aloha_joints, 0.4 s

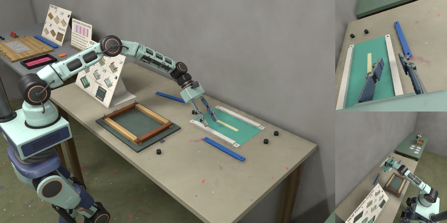R joints 8 68 -20 59 142 -48 -80, 647 -406 67, 0 -74 -67, -100 0 0, 50. Torso joints 391. Base. Camera -310 -1213 879, 56 65 -52, 74 -67 -4
[0.144, 1.186, -0.351, 1.023, 2.478, -0.846, -1.388, 0.36, 0.391, 0.000, 0.000, 0.000]

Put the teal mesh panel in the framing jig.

[0.152, 1.219, -0.359, 1.004, 2.469, -0.827, -1.370, 0.36, 0.391, 0.000, 0.000, 0.000]
